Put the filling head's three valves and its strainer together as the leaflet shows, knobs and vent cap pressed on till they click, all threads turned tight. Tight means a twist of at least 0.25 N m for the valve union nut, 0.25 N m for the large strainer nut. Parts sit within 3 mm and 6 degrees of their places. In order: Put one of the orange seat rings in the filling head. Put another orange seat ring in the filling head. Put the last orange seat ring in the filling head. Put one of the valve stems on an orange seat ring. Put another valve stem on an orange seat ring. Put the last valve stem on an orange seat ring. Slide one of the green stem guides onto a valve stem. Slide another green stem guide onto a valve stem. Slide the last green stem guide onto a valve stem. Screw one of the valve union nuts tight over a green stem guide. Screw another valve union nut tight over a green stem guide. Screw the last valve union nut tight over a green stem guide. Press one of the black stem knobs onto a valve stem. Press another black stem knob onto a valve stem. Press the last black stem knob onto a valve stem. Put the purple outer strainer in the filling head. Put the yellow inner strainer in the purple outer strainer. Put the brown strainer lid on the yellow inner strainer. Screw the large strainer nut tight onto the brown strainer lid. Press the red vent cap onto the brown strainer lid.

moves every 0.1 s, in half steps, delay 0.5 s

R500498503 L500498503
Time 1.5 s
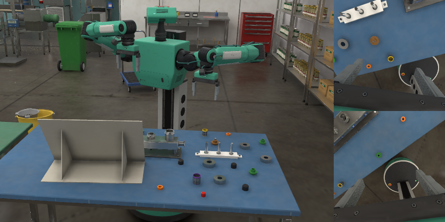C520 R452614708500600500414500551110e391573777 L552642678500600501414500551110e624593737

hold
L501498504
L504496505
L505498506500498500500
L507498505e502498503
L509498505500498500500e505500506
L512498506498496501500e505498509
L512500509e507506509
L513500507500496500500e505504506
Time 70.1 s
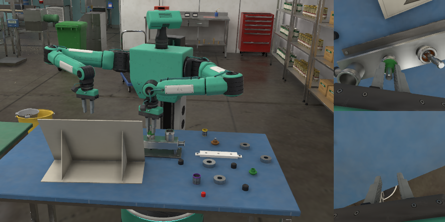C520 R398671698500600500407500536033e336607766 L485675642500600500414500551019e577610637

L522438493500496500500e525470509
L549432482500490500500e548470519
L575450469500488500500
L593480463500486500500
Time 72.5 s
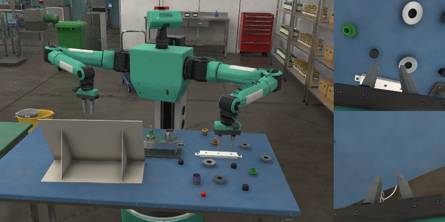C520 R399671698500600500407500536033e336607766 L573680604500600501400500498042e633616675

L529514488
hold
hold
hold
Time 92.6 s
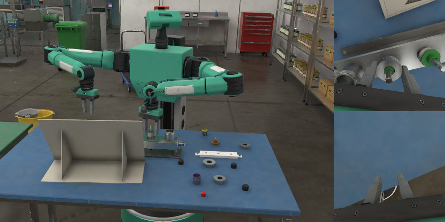C520 R398672698500600500407500536033e336607766 L485677642500600500426500567050e578610637

L503500500499618498500
L503500500499618498500
L503500500499620498500e499504498
L503500500500620500500
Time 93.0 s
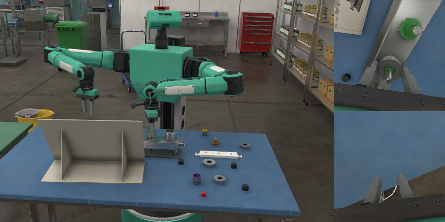C520 R398671698500600500407500536033e336607767 L485677642499600500492500600050e578610637

L503500500500618500500e500500500
L503500500500618500500
L503500500500620500500e497502500
L503500500500620500500
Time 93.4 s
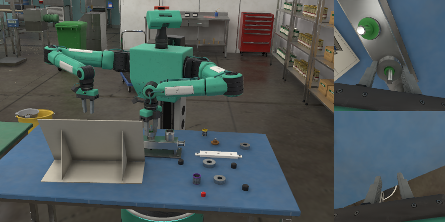C520 R398671698500600500407500536033e336607766 L485677642500600501571499571050e577611637

L503500500500618500500e497500500
L501500502500610500500
L501500502500594500500
L501500502500558500500
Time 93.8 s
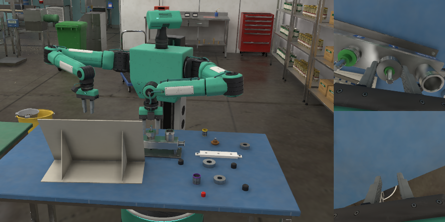C520 R398672698500600500407500536033e336607766 L485677642500600501600500492050e578611637

L501500502500522500500
hold
hold
L501500502500500500510
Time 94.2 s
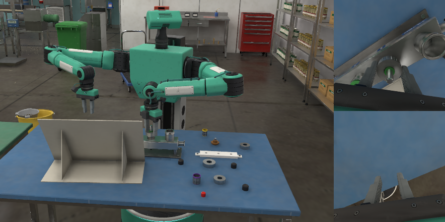C520 R398672698500600500407500536033e336607766 L485677642500600500560500420050e578611637

L501500502500500500509
L501500502498494501500
L501498502498466501500e500494500
L503498500500432500500
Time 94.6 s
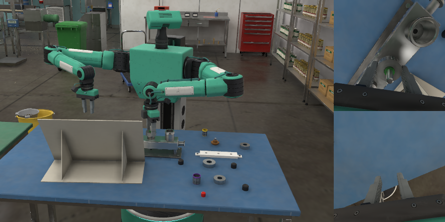C520 R399671698500600500407500536033e336607766 L485677642500600500538500407050e578612637

L503498500500404500500
L501498502500388500500e494500499
L501498502500382500500
L501498502500380500500e494496499
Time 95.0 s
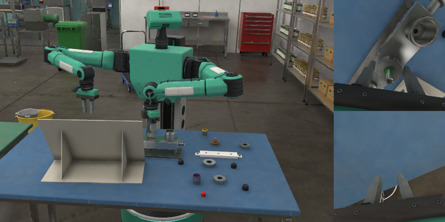C520 R398672698500600500407500536033e336607766 L485677642500600500539500408059e578612637

L501498502500378500500
L501498502498380501500
L501500502498380501500e497500500
L503498500500380500500
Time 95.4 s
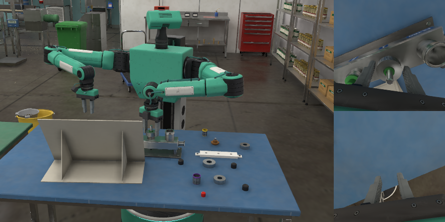C520 R398672698500600500407500536033e336607766 L485677642500600500586500449059e578611637

L501498502501380502500e497498500
L502500503501380502500
L502500503500380500500
L503498500500382500500e497496500
